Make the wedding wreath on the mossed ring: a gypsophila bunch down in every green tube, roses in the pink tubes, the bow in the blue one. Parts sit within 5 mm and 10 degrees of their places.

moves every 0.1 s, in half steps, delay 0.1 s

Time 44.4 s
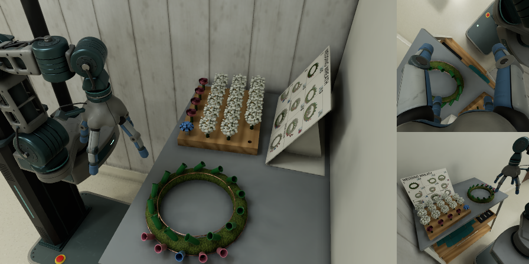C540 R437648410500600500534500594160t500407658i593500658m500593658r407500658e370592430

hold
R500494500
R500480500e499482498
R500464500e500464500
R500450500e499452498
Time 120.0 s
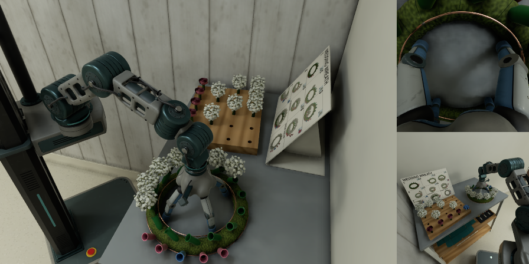C540 R493698396500600501459499591160t500398653i600500654m500595656r403500655e437607433

R536498510497536499500
R534498511497540499500t500492495i512500493m500516491r486500493
R524498508496542499500t500487492i516500490m500517491r483500491
R512498504496552499500t500483488e507504506
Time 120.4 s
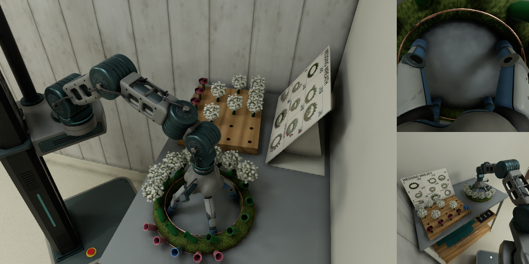C540 R499698398500600501481499598160t500396652i601500654m500594657r404500655e441609434

R504496501497564499500t500478484
R501496497498570501500t500475481
R502496499498570501500t500476482
R503496501498568501500
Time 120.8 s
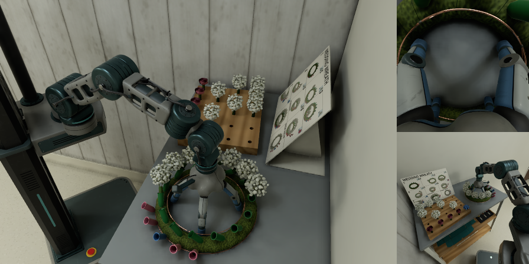C540 R500698398501600501523499597160t500396652i601500654m500594657r404500655e442610434

R499496496496570501500
R499496498496568501500
R499496498499568503500
R500496500499568503500
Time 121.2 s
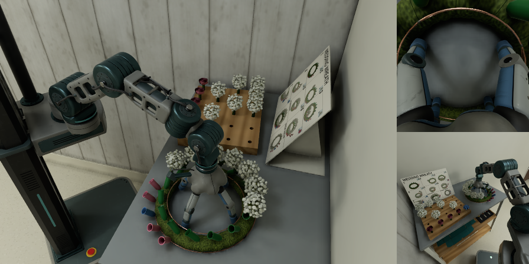C540 R501698398501600501568499573160t500395652i601500654m500593657r404500655e443608435

R498496501497566503500
R496496499499566503500
R499496496499568503500t500492495i516500490m500517491
R499496498499568503500t500489492
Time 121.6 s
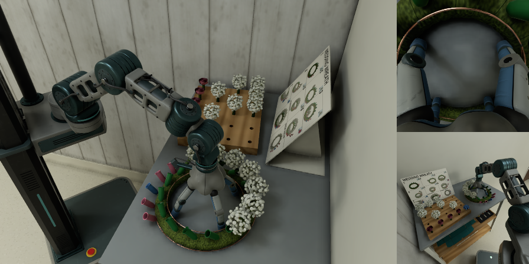C540 R501698399502600500592498538160t500395651i601500654m500593657r404500655e444607436

R496496501499566504500t500485490e503502503
R497496499501566504500t500482487
R497496497501566502500t500480486
R497496499501564502500t500480485
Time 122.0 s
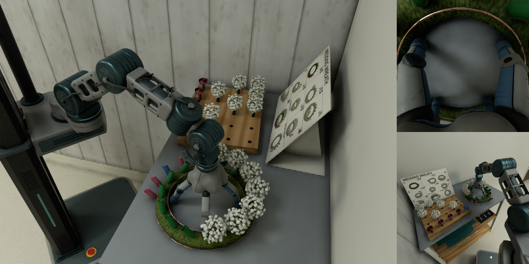C540 R501698398502600499598498483160t500395652i600500654m500592657r404500655e444607437

R496496501501556502500
R496496499501544504500
R496496499503528503500
R497496499503514501500
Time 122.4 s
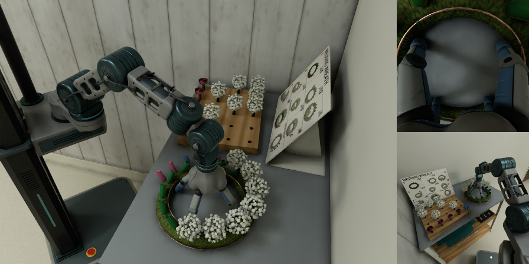C540 R501698398501600499583498445160t500394651i600500654m500592657r404500655e445606438

hold
R496496499
hold
hold
R496492501t500524506i481500503m500487500r516500502
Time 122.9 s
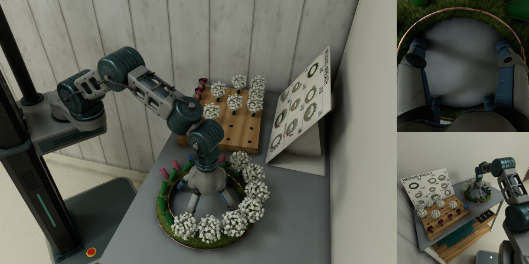C540 R501698398501600499580498440160t500394651i600500654m500592657r404500655e445606438

R498488501
R498484501t500524506i480500504m500486501r517500502
R499486503t500516502i484500502m500487501r514500501
R501470502501500502500t500513500i486500500m500487500r513500500
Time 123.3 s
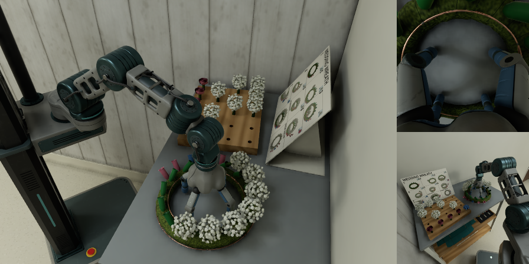C540 R500696398501600499580499439143t500418657i582500657m500580657r419500657e445605438

R501450502t500512500i488500500m500488500r513500500
R501430502t500512500i489500500m500489500r512500500
R499418504500500500500t500513500i488500500m500488500r512500500
R504412524496498495500t500512500i488500500m500488500r512500500
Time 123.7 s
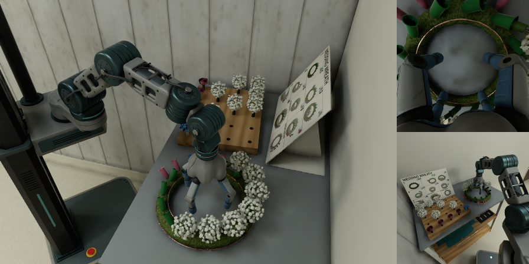C540 R501684398501600499580499439113t500434657i568500657m500566658r434500657e444603440

R510414550493496492500t500512500i488500500m500488500r512500500
R514424578490494489500t500512500i488500500m500488500r512500500
R517440592486492486500t500502500i493500500m500495500r506500500e457442569
R517452598486492486500t500512498i481500497m500481497r519500497
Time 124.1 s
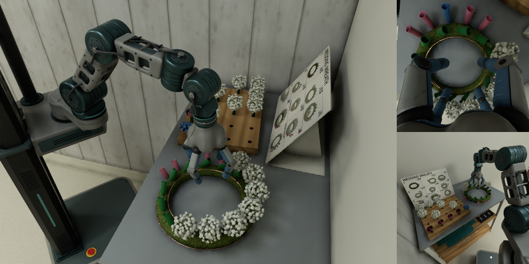C540 R502669407506600495581492442087t500447657i555500658m500553658r446500657e438592449

R517460600486492486500t500504500i496500500m500496500r504500500
R521468605487492488500t500510498i486500497m500486497r514500497
R520474608487492488500t500498501i503500501m500505501r496500501
R519478606487492488500
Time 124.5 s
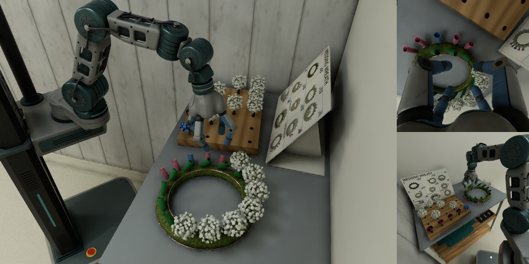C540 R507660431519597484582476449065t500457656i542500656m500540656r459500656e429583464

R520482608487492488500
R521488609487494488500
R521492609485494488500m500501500
R521496609486494490500
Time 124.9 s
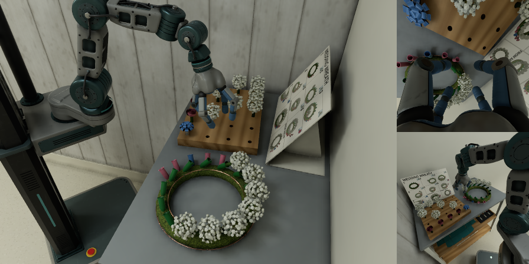C540 R511656451528593477582464455075t500453657i546500657m500547657r454500657e424579476

R521500609486492490500
R523504609485492488500
R523508609485494488500e519502551
R523516609485494488500
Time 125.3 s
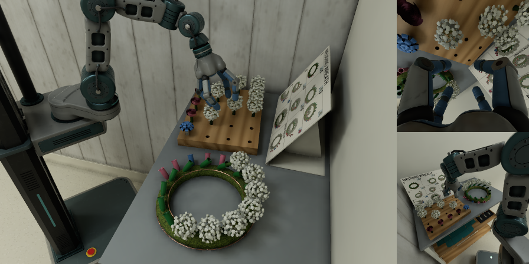C540 R516656476538587468580452465075t500453657i546500657m500547657r453500657e425578488

R521520605483494487500
R521526597483492487500
R519532587483492487500
R515536565485494488500
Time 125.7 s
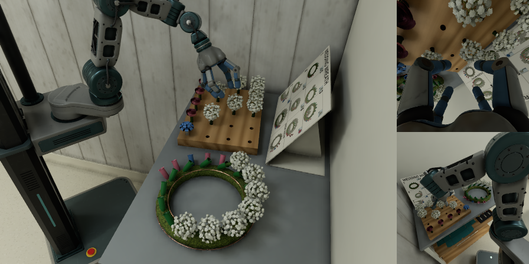C540 R520660495546580461578443474075t500453657i546500657m500547657r453500657e431580501

R513536546488496490500
R510530526491496493500
R508524510494498496500
R503514501
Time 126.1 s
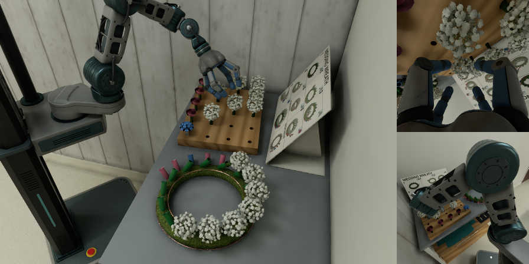C540 R524667506553572456574435482075t500453657i546500657m500547657r453500657e437583512

R500506500
hold
hold
hold
R508514493498498501500t500505500i495500500m500495500r505500500
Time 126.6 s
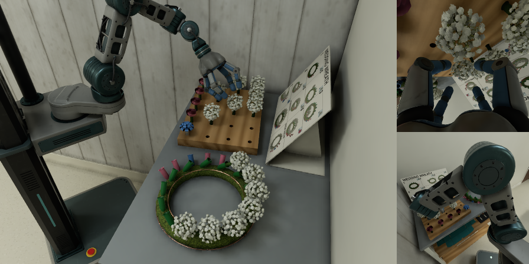C540 R524669506554572455573434483075t500453657i546500657m500547657r453500657e438584513

R517528487497498499500
R522536484t500505500m500495500
R520534484t500505500i495500500m500495500r505500500
R513524484t500505500i496500500m500495500r504500500
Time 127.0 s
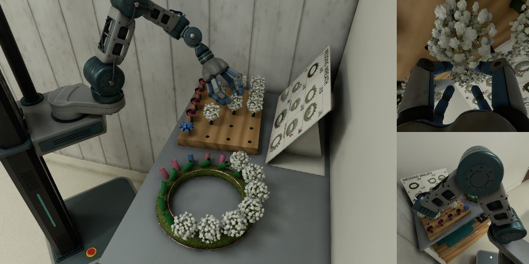C540 R527673504554571455573434484066t500458657i542500657m500543657r458500657e441586514

R511514490t500505500i496500500m500495500r504500500
R505506496t500505500i496500500m500495500r504500500
Rt500505500i496500500m500495500r504500500
Rt500505500i496500500m500499500r504500500
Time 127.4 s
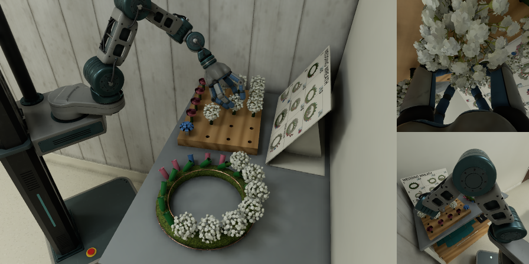C540 R529677501554571455573434484054t500464657i537500657m500537657r462500657e444588514

Rt500499500i496500500m500501500r504500500
Ri501500500r504500500
Ri501500500r504500500
R500490500t500502500i498500500m500498500r501500500
R500478500t500508498i489500497m500489497r508500497
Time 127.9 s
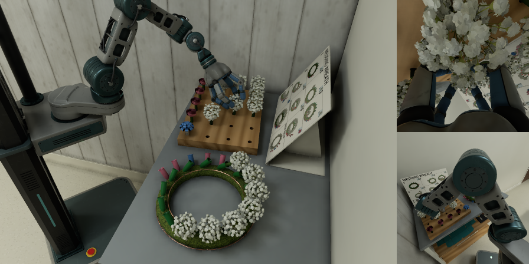C540 R529677501554571455573434484055t500464658i536500658m500538658r467500657e444588514

R500460500t500514495i480500493m500480493r517500493
R501448496501500502500t500516494i476500490m500476490r522500490
R500444470500496511500
R500450441499494522500m500478491
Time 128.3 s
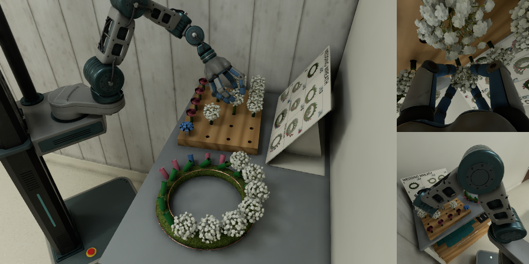C540 R529671501554571455573434484049t500467657i534500657m500535657r469500657e441585512

R497462411501492532500
R496476395502490535500
R495486387502488535500
R496492384502488533500
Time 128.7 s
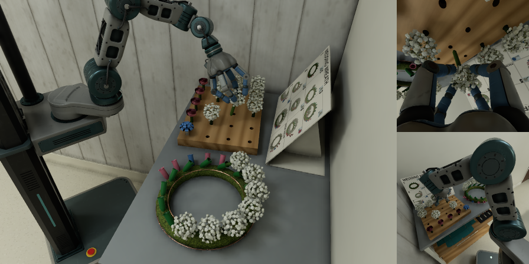C540 R528662485541581458586450489048t500468657i533500657m500535657r470500656e439583501

R497496386503486533500
R495500387505486532500
R492504384507488531500
R492510386507488531500
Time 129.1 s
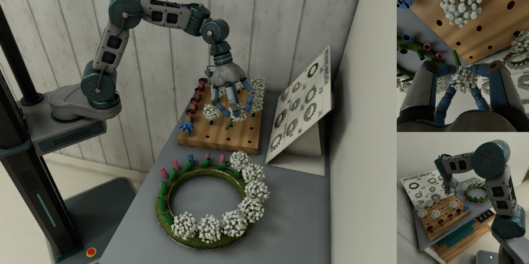C540 R527661461524590464596473497048t500468657i533500657m500535657r470500656e444585489

R492514396507486530500
R491518412507486530500
R491520435507488525500
R491524458507490519500
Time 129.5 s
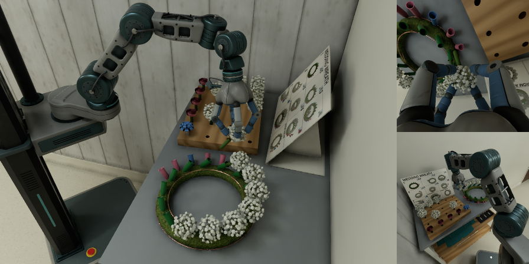C540 R524664439506595470600495505047t500468657i533500657m500534657r470500656e455594479

R490522478502494512500
R490518489501496508500
R495512498
hold
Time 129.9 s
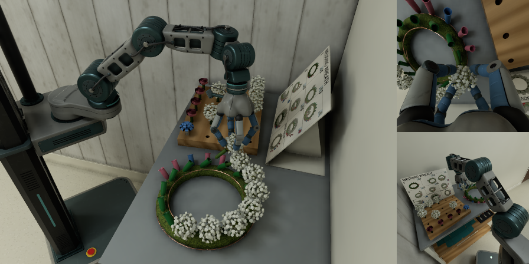C540 R522668433498597474599505511047t500468657i533500657m500534657r470500656e462601477

hold
hold
hold
R494502500
